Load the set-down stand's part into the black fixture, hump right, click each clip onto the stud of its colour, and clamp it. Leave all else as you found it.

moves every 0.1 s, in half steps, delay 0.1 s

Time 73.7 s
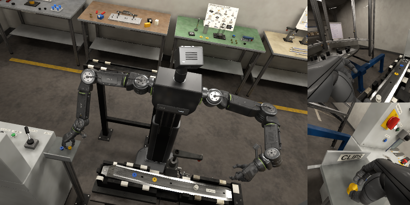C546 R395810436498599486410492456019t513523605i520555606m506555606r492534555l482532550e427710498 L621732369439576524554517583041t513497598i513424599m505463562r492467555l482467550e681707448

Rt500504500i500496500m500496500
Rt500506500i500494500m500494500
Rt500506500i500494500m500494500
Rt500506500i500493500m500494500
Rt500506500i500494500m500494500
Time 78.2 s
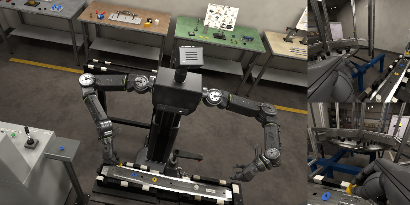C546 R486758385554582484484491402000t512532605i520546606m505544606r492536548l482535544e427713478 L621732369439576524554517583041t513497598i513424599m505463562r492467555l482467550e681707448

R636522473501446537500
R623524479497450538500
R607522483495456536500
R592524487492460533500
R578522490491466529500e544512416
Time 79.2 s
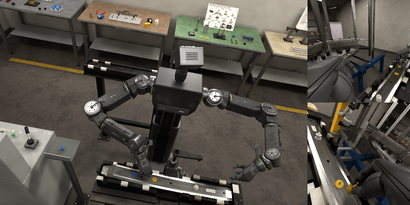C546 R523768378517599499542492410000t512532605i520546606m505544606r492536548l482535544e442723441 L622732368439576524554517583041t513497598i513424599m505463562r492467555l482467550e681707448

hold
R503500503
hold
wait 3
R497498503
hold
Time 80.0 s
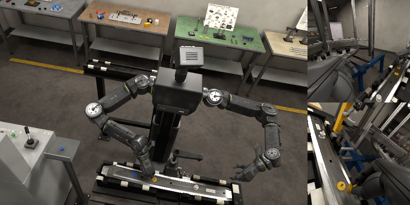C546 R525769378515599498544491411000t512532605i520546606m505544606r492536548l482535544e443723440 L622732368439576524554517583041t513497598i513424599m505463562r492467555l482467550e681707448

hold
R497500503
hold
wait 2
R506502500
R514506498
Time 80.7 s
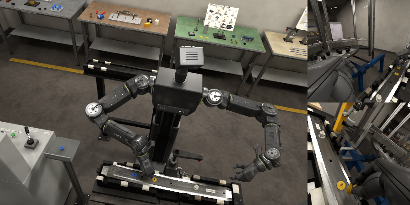C546 R525769378515599498544491411000t512532605i520546606m505544606r492536548l482535544e443723440 L622732368439576524554517583041t513497598i513424599m505463562r492467555l482467550e681707448

R526512497
R532516496
R528520497
R518522499
R507522502
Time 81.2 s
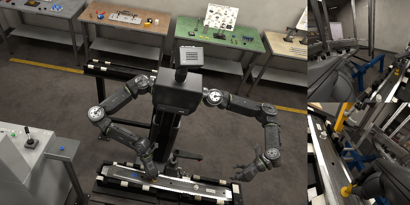C546 R530773376515599498544492411000t512532605i520546606m505544606r492536548l482535544e447727436 L622733368439576524554517583041t513497598i513424599m505463562r492467555l482467550e681707448

R501520504
R499520504
R499518504
R501514502
R499512502
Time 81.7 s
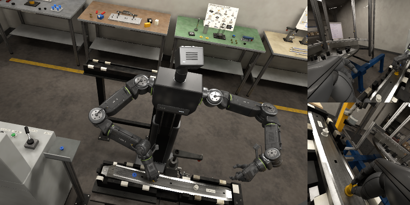C546 R531776377515599497544491411000t512532605i520546606m505544605r492536548l482535544e448729436 L622732369439576524554517583041t513497598i513424599m505463562r492467555l482467550e681707448

hold
R499510502
R499506502
R499500502
R499496502
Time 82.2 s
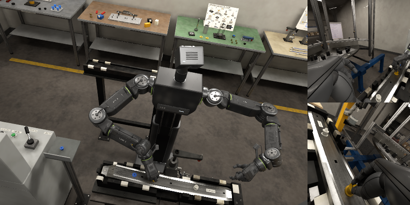C546 R531776377515599498545491411000t512532605i520546606m505544605r492536548l482535544e448729436 L622733369439576524554517583041t513497598i513424599m505463562r492467555l482467550e681707448

R499494502
hold
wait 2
Rt500507498i499496499m500498499
R499498502t500502499i500499499m500499499
R499500502t500499500i500501500m500501500
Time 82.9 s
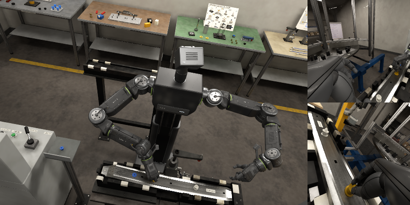C546 R531776376515599498544491411001t512532605i520546606m505544606r492536548l482535544e448729436 L622732368439576524554517583041t513497598i513424599m505463562r492467555l482467550e681707448

Rt500499500m500501500
R497496503t500498500i499502500m500502500
R495482503t500498500i499502500m500503500
R489464505501502498500t500495500i500507499m500507500r500500501l500500501
R467444509504510491500t501493500i500509499m500509500r500500503l500500502e472468520
R439430514508520481500t501495499i500506499r500500503l500500503e450460546
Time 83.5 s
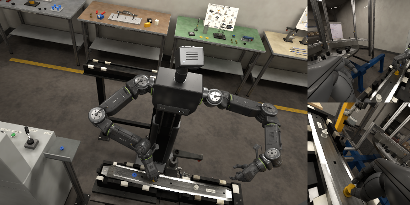C546 R530774377515599498544491411009t512528605i519550606m505549606r492536549l482535544e447728436 L622732368439576524554517583041t513497598i513424599m505463562r492467555l482467550e681707448

R402432519509534473500i500502500r500500503l501498504e432460580
R375442526511544464500r500498503e423464611
R357458531510552458500r500498503l500499502
R347468533507556457500r500499503l500500502
R344478534504558458500
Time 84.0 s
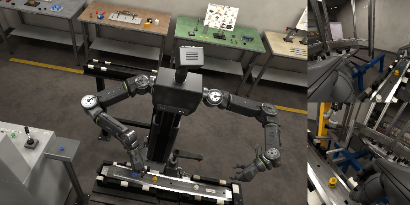C546 R508760381538593497514491402020t513523604i520556606m505556606r492534554l482533549e431718461 L621732368439576524554517583041t513497598i513424599m505463562r492467555l482467550e681707448

R340484537500558461500
R337488540497558464500
R336490545494556469500
R337494549494556477500
R341500556495554487500
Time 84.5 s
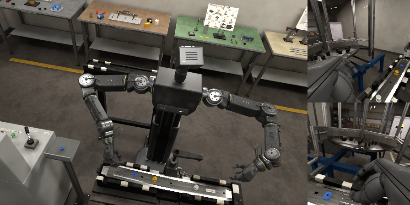C546 R474757388556579475470491405020t513523604i520555606m505556606r492534556l482533550e426707491 L621732369439576524554517583041t513497598i513424599m505463562r492467555l482467550e681707448

R346506569498550494500e517452597
R356512583501546502500
R366520595503542505500
R372528603506538509500
R374536603511536512500
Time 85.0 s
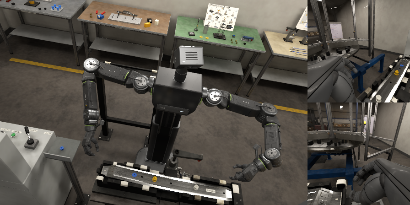C546 R444758401547577457440491420020t513523604i520555606m505556606r492534556l482533550e430699508 L621732368439576524554517583041t513497598i513424599m505463562r492467555l482467550e681707448

R373542599514534515500
R372554589519534516500
R372564581521532517500
R375576570526532520500
R382582562528530522500
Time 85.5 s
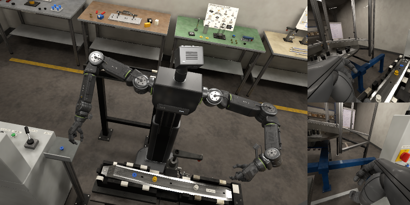C546 R414770423526586456422492439020t513523604i520555606m505556606r492534556l482533550e435697520 L621732369439576524554517583041t513497598i513424599m505463562r492467555l482467550e681707448

R394586552531526523500
R406584545532522521500
R420578535530518519500
R432572526527516518500
R445562518524514514500
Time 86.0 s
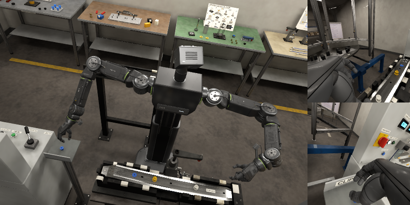C546 R392788434507596473413492451020t513523604i520555606m505556606r492534556l482533550e431704512 L621732369439576524554517583041t513497598i513424599m505463562r492467555l482467550e681707448

R454552514522510513500
R468538510517508510500
R479526506
R490514503
hold
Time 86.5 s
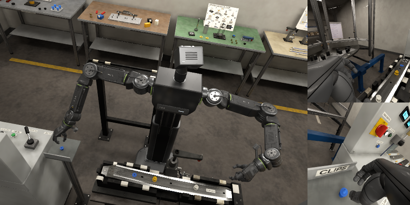C546 R383798437498599484411492456020t513523604i520555606m505556606r492534556l482533550e429706505 L621732368439576524554517583041t513497598i513424599m505463562r492467555l482467550e681707448

R501500502
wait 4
R502498501
hold
R503498503
hold
hold
hold
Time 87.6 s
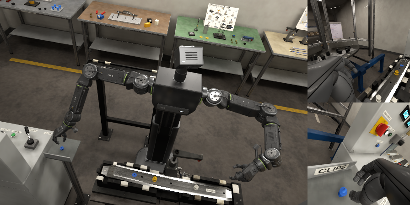C546 R383798437498599485411491456020t513523604i520555606m505556606r492534556l482533550e428707504 L621732369439576524554517583041t513497598i513424599m505463562r492467555l482467550e681707448

R499510498
R498522492502500499500
R497538488
R496548486
R497548490
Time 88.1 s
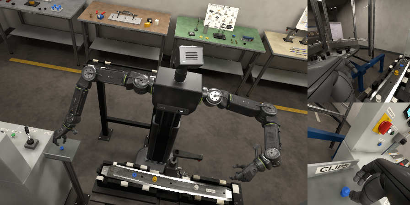C546 R382804435498599486411492456020t513523604i520555606m505556606r492534556l482533550e427709499 L621732368439576524554517583041t513497598i513424599m505463562r492467555l482467550e681707448

R499540496
R501528502501502502500
R501520504
hold
hold
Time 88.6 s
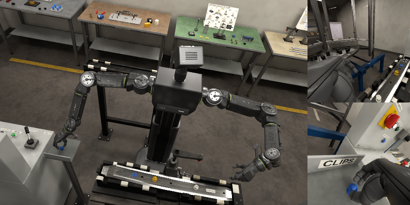C546 R382810434498599486410492457020t513523604i520555606m505556606r492534556l482533550e427712493 L621732369439576524554517583041t513497598i513424599m505463562r492467555l482467550e681707448

R502502501
Rt500501501i500496500m500496500
Rt500504501i500494500m500494500
R501498502t500504500i500494499m500494499
Rt500506500i500494500m500494500
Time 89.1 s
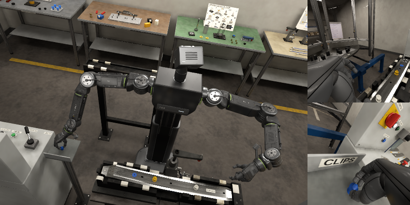C546 R382811434497599486410492457014t513525605i520551606m505551606r492534556l482533550e427712493 L621732368439576524554517583041t513497598i513424599m505463562r492467555l482467550e681707448

Rt500506500i500495500m500499500
Ri500495500
Rt500503499m500497499
R501494502t500506498i499497499m500493498r500500499l500500499
R501486502t500507497i499497498m500495498r500500497l500500498
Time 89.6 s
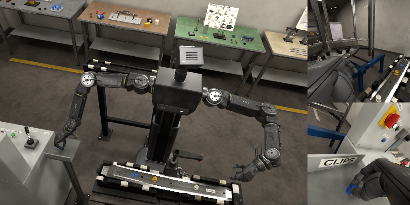C546 R382811434497599486410492457005t513529605i520546606m505549606r492534556l482533550e427712493 L621732369439576524554517583041t513497598i513424599m505463562r492467555l482467550e681707448

R501466502t501506498m500496498
R501450502i500497499m500497499r500500498l501500498
R501446502r500500498l501500498
R502454501
R501470502r500501498l500501498
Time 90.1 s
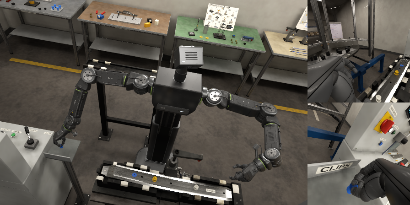C546 R382802434497599486410491457002t513531604i520545605m506546605r492534552l483533547e427709500 L621732369439576524554517583041t513497598i513424599m505463562r492467555l482467550e681707448

Rt500506499
Ri499497499
Rt501506498r500501499
Rl500500499
Rt501506498
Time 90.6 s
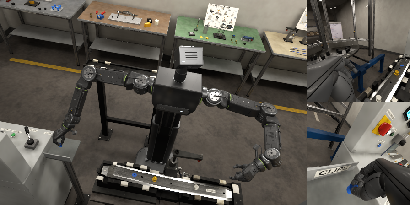C546 R382800434497599486410492457002t513531604i520545605m506546605r492535550l482534545e428708501 L621732368439576524554517583041t513497598i513424599m505463562r492467555l482467550e681707448

R502492501r500500499
R502482501t501507498m499497498
R508458498498498499500
R515428494493496498500
R535402485486492493500
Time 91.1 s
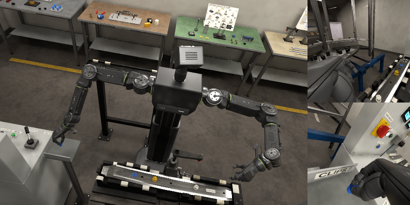C546 R383794433498599485411492456001t513532604i520545605m505545604r492535549l482534545e429706505 L621732368439576524554517583041t513497598i513424599m505463562r492467555l482467550e681707448

R561388474479486489500i499495498
R587388463471480485500m500498500l500501499
R608398453466474480500r500501499
R622414446465470476500
R631428441464466474500
